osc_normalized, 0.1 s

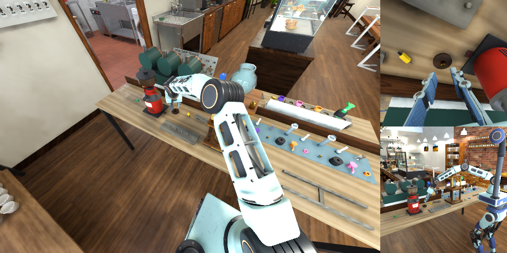R 520 602 97, 36 29 -89, -62 79 1, 34. Base. Head 30 52. Camera -15 172 714, 54 31 -79, 49 -87 0

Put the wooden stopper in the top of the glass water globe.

[0.011, 0.006, -0.031, 0.000, 0.000, 0.000, 0.51, 0.000, 0.000, 0.000, 0.000, 0.000]
